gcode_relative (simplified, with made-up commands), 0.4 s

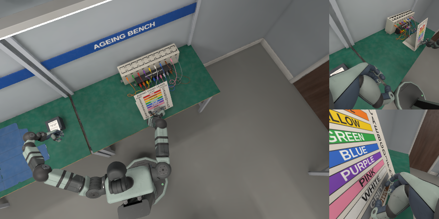R 589 -307 834, 60 13 -79, 21 -98 0, 25, tips 13 13 90, 13 66 91, 5 37 62, -8 33 55. L 448 418 1151, -55 -59 -59, -81 18 56, 10, tips 14 -24 90, 14 -55 91, 6 -37 63, -8 -34 55. Base. Camera 79 -194 2523, 28 -9 -95, -24 -97 2

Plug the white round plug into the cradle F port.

T1 G91 G1 X10.0 Y2.1 Z1.0 A0.0 B0.0 C0.0 S25.7
